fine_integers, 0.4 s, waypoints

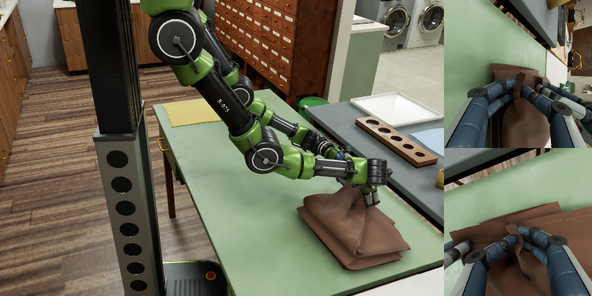R 690 -91 868, 34 18 -92, 12 -98 -14, 0, tips 0 -7 142, 12 7 144, -12 7 144. L 671 3 869, 50 -63 -60, 12 -63 77, 1, tips 0 10 143, 12 -8 144, -12 -10 145. Base. Camera 136 -1063 1687, 5 85 -52, 100 -6 0
68955,-9086,86823,-29274,-1399,-5371,0,0,-712,14190,1152,667,14442,-1152,725,14402,67107,337,86946,22249,4102,5309,132,0,958,14255,1151,-789,14439,-1152,-978,14463,0,0,0

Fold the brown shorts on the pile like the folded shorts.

68933,-9486,87823,-29279,-1404,-5363,0,0,604,13506,1151,-505,13924,-1152,-297,13906,67177,315,86895,22272,4152,5225,0,0,-432,13489,1151,350,13919,-1151,275,13934,-3,-21,4
